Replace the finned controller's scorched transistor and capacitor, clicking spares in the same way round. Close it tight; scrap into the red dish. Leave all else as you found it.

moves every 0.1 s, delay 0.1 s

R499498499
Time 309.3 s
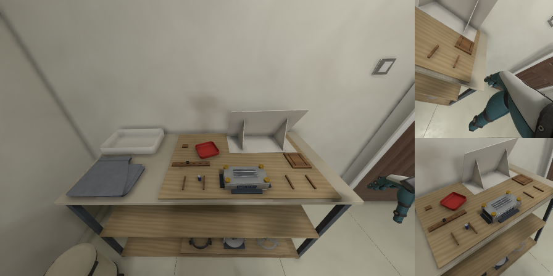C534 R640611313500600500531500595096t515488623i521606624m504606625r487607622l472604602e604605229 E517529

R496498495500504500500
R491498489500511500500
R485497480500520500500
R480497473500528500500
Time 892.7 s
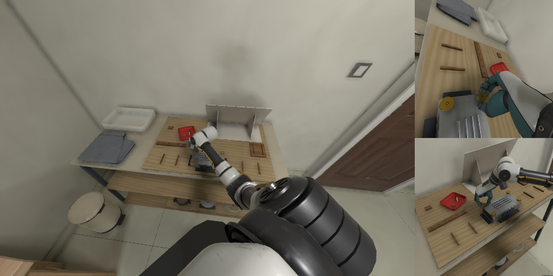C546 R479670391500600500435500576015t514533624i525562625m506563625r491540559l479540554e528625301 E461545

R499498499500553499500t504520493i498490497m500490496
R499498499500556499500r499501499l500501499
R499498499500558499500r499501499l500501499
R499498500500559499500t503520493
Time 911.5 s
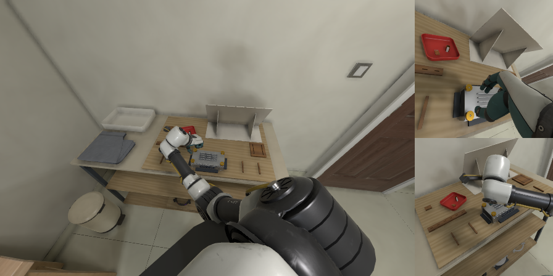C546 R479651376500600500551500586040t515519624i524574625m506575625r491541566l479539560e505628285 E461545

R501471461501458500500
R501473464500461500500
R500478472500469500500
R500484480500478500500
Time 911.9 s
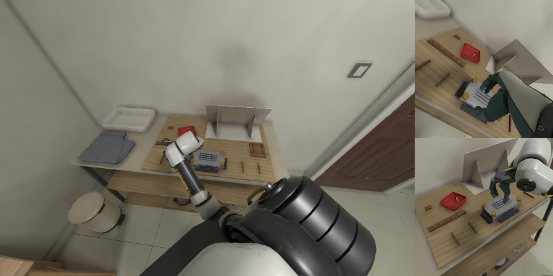C546 R479642363500600501504499600040t515519624i524574625m506575625r491541566l479539560e510632275 E461545

R499492489500488500500
hold
hold
R499498500
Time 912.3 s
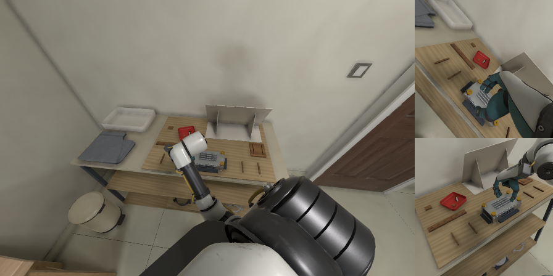C546 R479638357500600501483499598040t515519624i524574625m506575625r491541566l479539560e513633273 E461545

hold
hold
hold
hold
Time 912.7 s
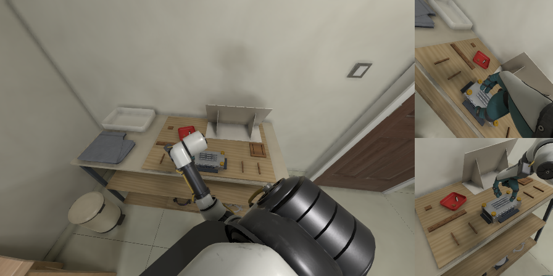C546 R479638358500600501483499599040t515519624i524574625m506575625r491541566l479539560e513633273 E461545

hold
hold
hold
hold
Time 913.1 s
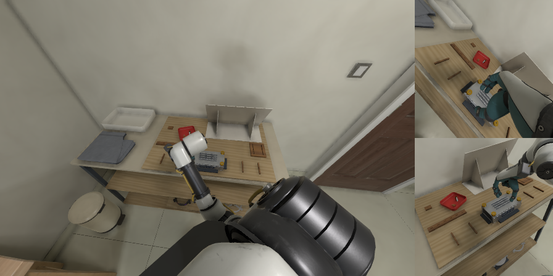C546 R479638358500600501483499599040t515519624i524574625m506575625r491541566l479539560e513633273 E461545

hold
hold
hold
hold
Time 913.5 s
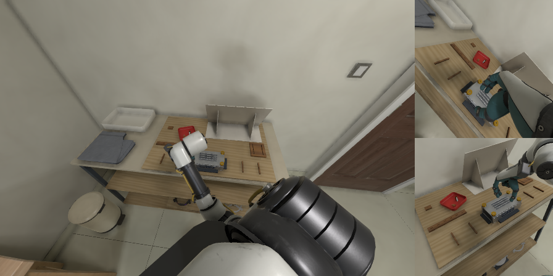C546 R479638358500600501483499599040t515519624i524574625m506575625r491541566l479539560e513633273 E461545

done
